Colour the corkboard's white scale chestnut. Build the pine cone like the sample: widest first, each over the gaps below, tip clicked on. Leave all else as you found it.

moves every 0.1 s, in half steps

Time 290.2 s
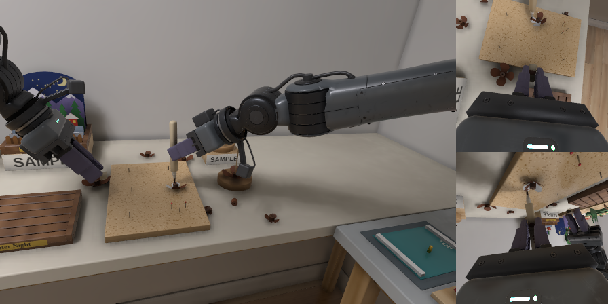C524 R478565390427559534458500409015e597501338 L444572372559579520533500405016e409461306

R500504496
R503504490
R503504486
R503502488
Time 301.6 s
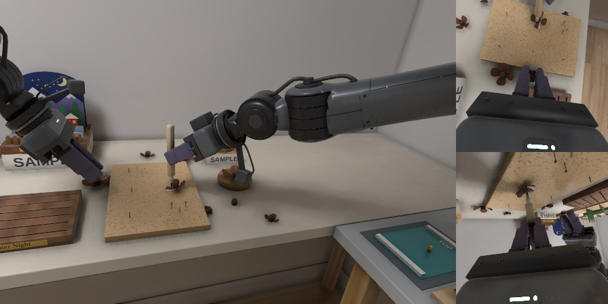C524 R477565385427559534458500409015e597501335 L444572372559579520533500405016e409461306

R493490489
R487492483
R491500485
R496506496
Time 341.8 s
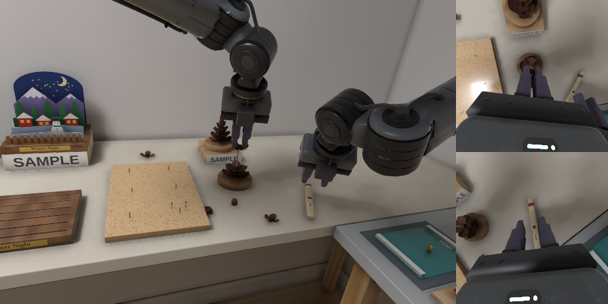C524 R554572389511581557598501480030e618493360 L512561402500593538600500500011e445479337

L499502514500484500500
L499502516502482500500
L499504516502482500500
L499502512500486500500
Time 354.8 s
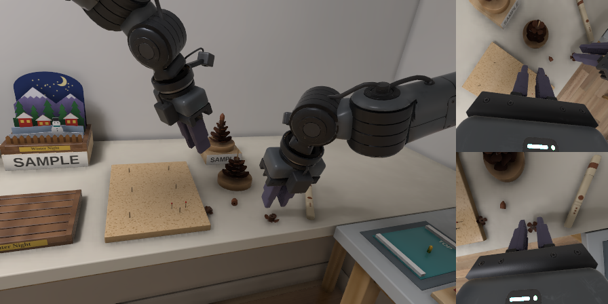C524 R530578372490593536596500527022e619497348 L491557383531590531570501428019e413462318

L439496441504500496500
L455496458502500496500
L474498474
L489500489
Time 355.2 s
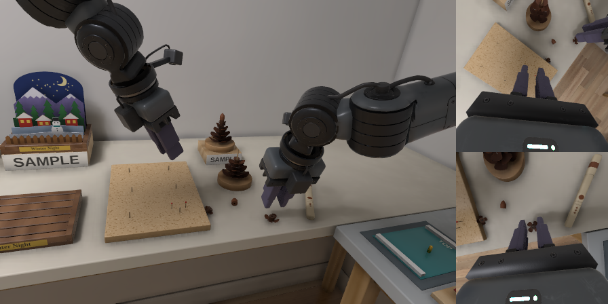C524 R530578372490593536596500527022e619497348 L479556371533588533570500428019e406456306

hold
hold
hold
R498510500
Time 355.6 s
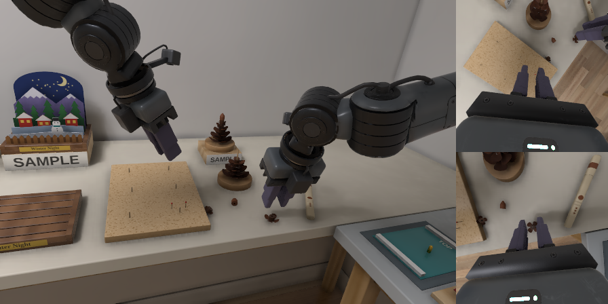C524 R530578372490593536596500527022e619497348 L479556371533589533570500428019e406456305

R498520500502500500500
R498522498
R498522500e489506487
R500520500500500498500
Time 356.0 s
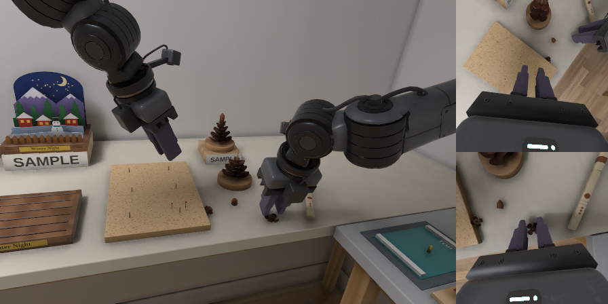C524 R530583372490592537596500527022e616498346 L479556371533589533570500428019e406456305

R500516498
R500508500
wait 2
R500500500500500500487
hold
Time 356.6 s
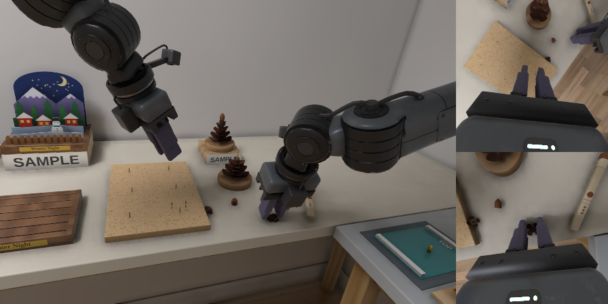C524 R530585372491592537596499527022e615498345 L479556371533589533570500428019e406456305

hold
hold
hold
hold
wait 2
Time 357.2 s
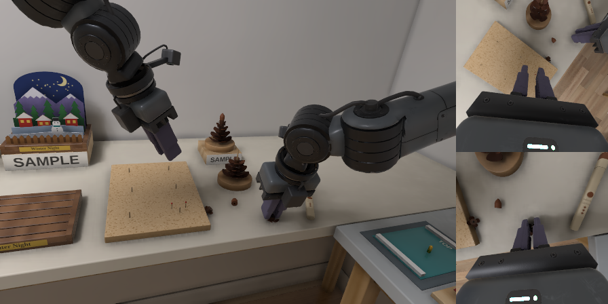C524 R530585372491592537596499527011e615498345 L479556371533589533570500428019e406456305

R500492500
R500480502
R495470512500504500500
R486466523500506500500
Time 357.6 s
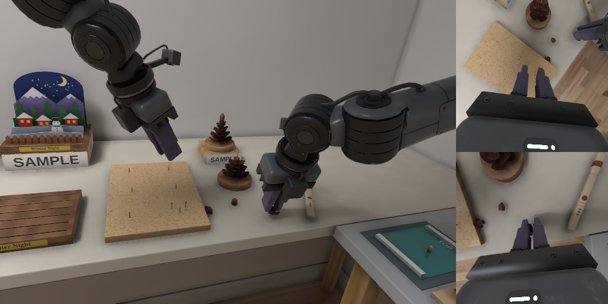C524 R529580374491592537597499525011e616498347 L479556371533589533570500428019e406456305

R472460544500510500500
R465456559500516500500
R460452569500518502500
R460452571500520500500
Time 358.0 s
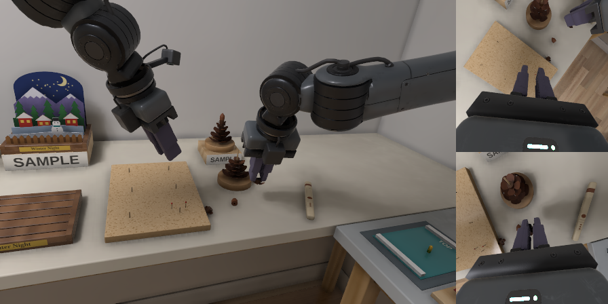C524 R521570387495592538599500513011e610498351 L479556371533589533570500428019e406456305

R462452571500520500500
R462454569500518500500
R467460558500514500500
R474470544500512500500
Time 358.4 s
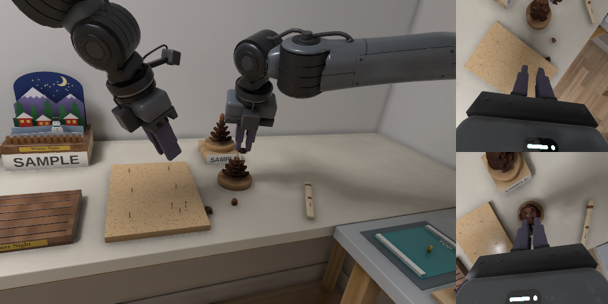C524 R514561399500593538600500502011e599498356 L479556371533589533570500428019e406456305

R486490525
R495506512
R500510502500500500500
hold
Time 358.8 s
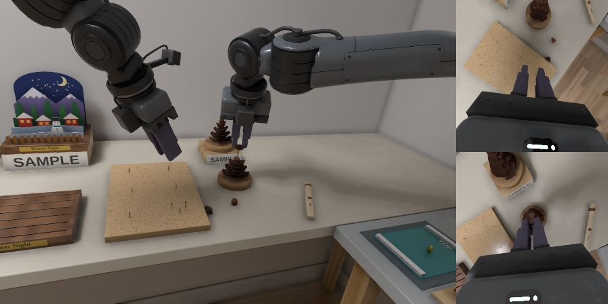C524 R512561403501593538600500499011e596498357 L479556371533589533570500428019e406456305

hold
hold
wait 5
R500500504
R499502508
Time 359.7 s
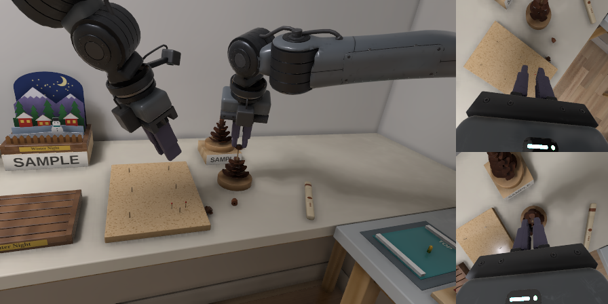C524 R512561403501593538600500499011e596498357 L479556371533589533570500428019e406456305

R501502512
R501502514
R501502512e491502491
R499502510e491502491
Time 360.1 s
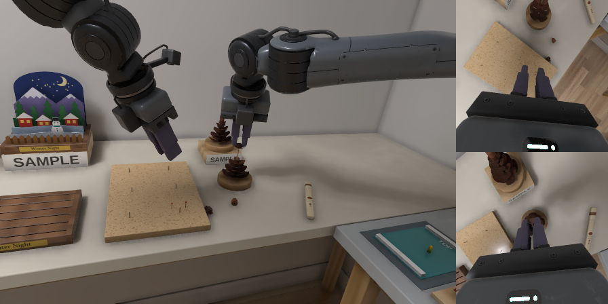C524 R512562406501593538600500499011e595498356 L479556371533589533570500428019e406456305

R500504506e496500496
R500504504e498500498
R500506500e498502498
R500508498e500502496
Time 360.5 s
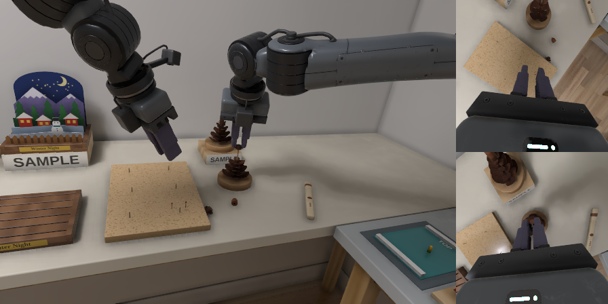C524 R512563407501593538600500499011e594498355 L479556371533589533570500428019e406456305

R500508500e500500496
R500506500e498500498
Re500500498
hold
hold
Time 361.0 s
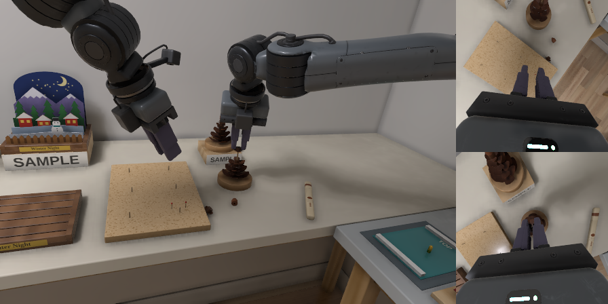C524 R512564406501593538600500499011e594498355 L479556371533589533570500428019e406456305

hold
hold
R500506500
R500514500
R500518500
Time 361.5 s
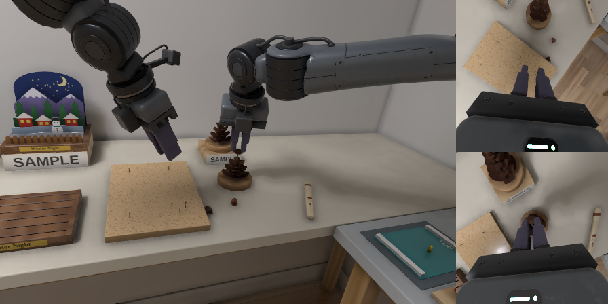C524 R512566406501593538600500499011e593498354 L479556371533589533570500428019e406456305

R500520500
R500518500
R500512500500500502508
hold
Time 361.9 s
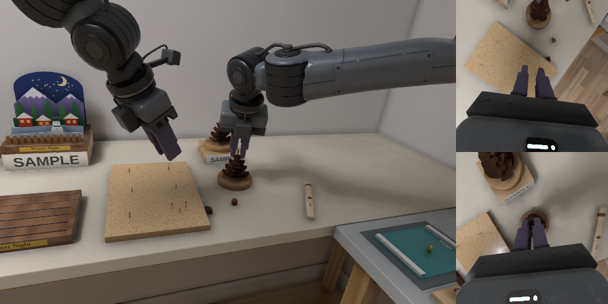C524 R512569407500593538600500499011e592499353 L479556371533589533570500428019e406456305

hold
hold
hold
R500500500
R500498500
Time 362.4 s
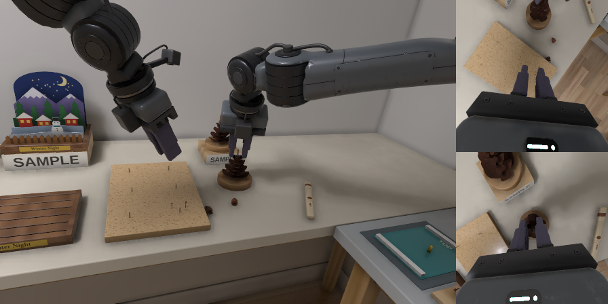C524 R512569407500593538600500499019e593499352 L479556371533589533570500428019e406456305

R500488500
R502474500500498500500 L502500500500500500503
R512456499500488500500 L508506501502500504500
R528448496500474500500 L520514502501498512500
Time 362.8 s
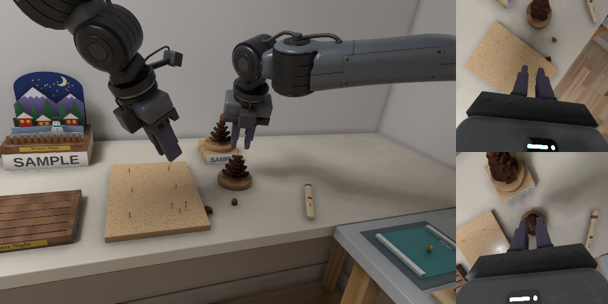C524 R514562406497593538600501505019e596498354 L480557371531589533570503429019e406457306

R559464493502448502500 L540528503500496522500
R581484490504426504500 L556538505500494530500
R587496487506422504500e590500385 L564542503501492534500
R579496488506428504500e557496392 L560540505501492536500
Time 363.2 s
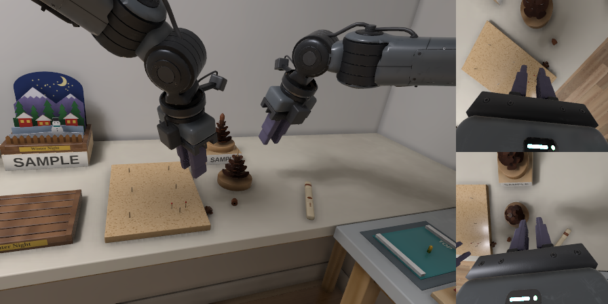C524 R531558404476591534584502554019e617499338 L492565372508594534571519432022e416468316

R571496490506432504500e532492420 L554538504501494536500
R573496490506432504500e537488467 L556536506501494536500
R575496486504432502500e561478519 L556536505501494534500
R580496484502430502500 L548534504502494530500
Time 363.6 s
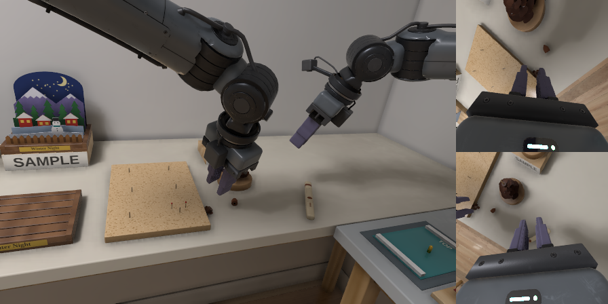C524 R544557402461589523552501585019e627496330 L502572373485593535567535435022e437482326

R578496484502430504500 L534530501500494524500
R561498487500444504500 L512526497499496516500
R539498491500464502500 L494520496
R516500497500482500500 L486510499
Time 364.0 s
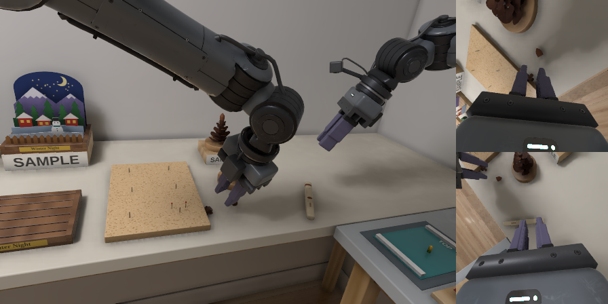C524 R558556399453588506512500599019e640489338 L506578373473590534564543437022e448486328

hold
hold
R500500500500500500500
hold
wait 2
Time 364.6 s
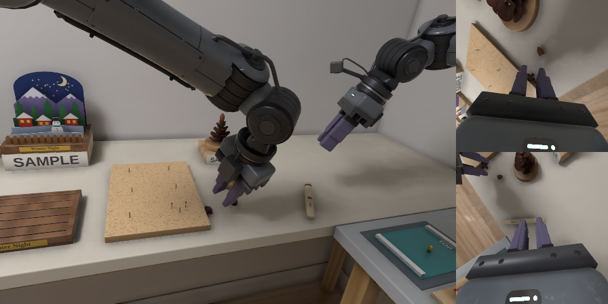C524 R558556399453588505511500599019e640489339 L505578373473590534564543436022e448486328

L494510500
L490520497500500498500
L486522497
L484520497
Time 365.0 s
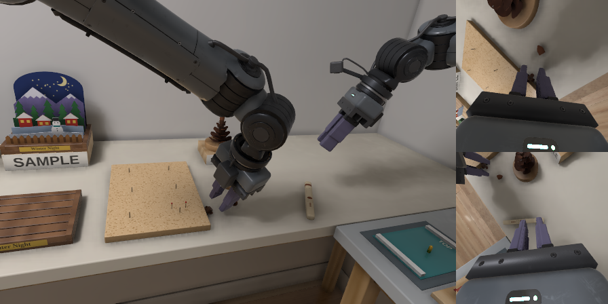C524 R558556399453588505511500599019e640489339 L504582373474590534564543437022e447485329

L486516497
L490512497
hold
L498502500
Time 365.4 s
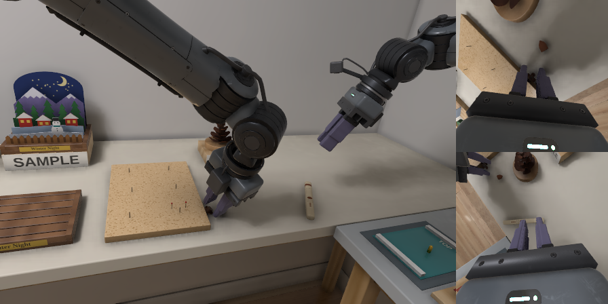C524 R558556399453588505511500599019e640489339 L501584372474590534564543437022e446484330

hold
L500500500500498500487
hold
hold
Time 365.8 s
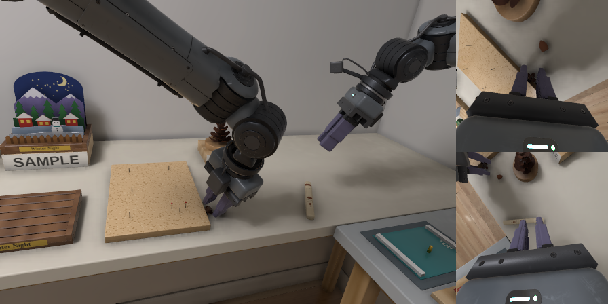C524 R558556399453588505511500599019e640489339 L501584372474590534565543437022e447485330

hold
hold
hold
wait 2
L506494502
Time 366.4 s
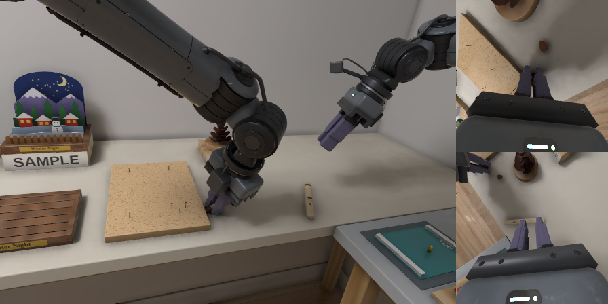C524 R558556399453588505511500599019e640489339 L501584372474590534565543437011e447485330

L514484505502500498500
L519476514506490495500
L518470526513476489500
L519462544522456480500
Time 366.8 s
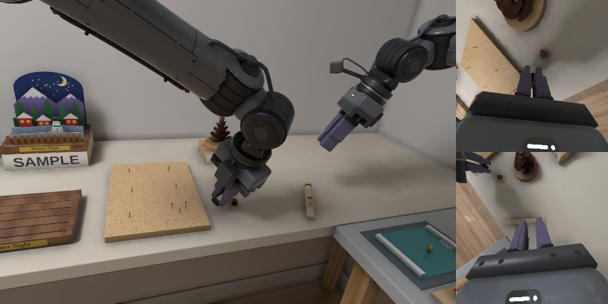C524 R558556399453588505511500599019e640489339 L504581374474590536570543442011e447485329

L519454560530440470500
L521448568535432467500
L520446570537428465500
L520446570537428465500
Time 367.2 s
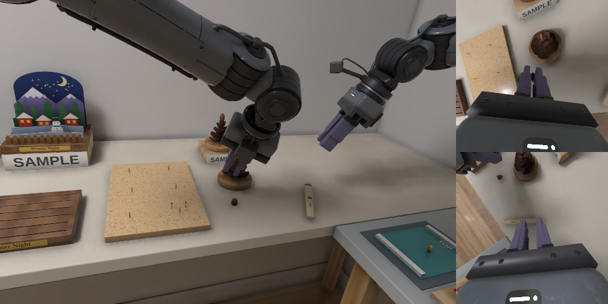C524 R558556399453588505511500599019e640489339 L509569389475585546596529498011e448485330

L519448566537432467500
L516456555532442473500
L511468543524454480500
L506488525513472487500
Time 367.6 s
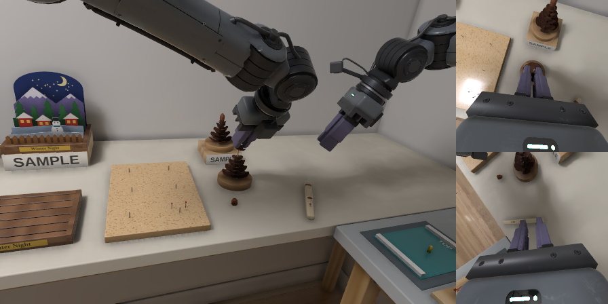C524 R558556399453588505511500599019e640489339 L512559402471580553590504544011e452484335

L503504512506488495500
L502508502
L500504500
hold
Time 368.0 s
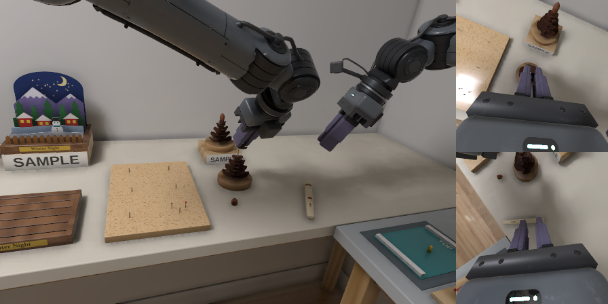C524 R558556399453588505511500599019e640489339 L513560403470579554587500549011e454484335

hold
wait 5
L496500506
L493502509
L493504511
